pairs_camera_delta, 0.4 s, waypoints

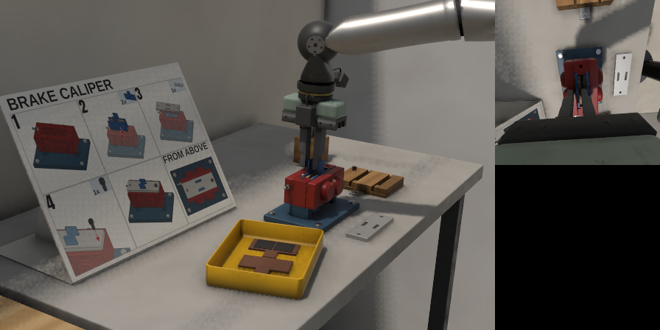R 120 -7 1409, -4 95 30, 85 19 -50, 14. Camera 524, 4 -95 -31

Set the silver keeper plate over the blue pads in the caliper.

position x=+1 y=-18 z=-7 rotation rx=+0.0 ry=+0.0 rz=+0.1
